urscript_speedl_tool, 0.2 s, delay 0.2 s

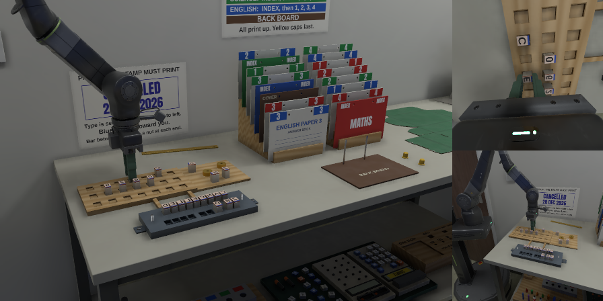R -250 458 1029, 0 100 0, 45 0 -89, 19. Base. Camera 1343, 0 36 93, 100 0 0

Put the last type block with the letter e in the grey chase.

speedl(in_tool([0.000, 0.000, -0.078, 0.00, 0.00, 0.00]), a=5)
rq_move(255)
set_base([0.000, 0.000, 0.00])
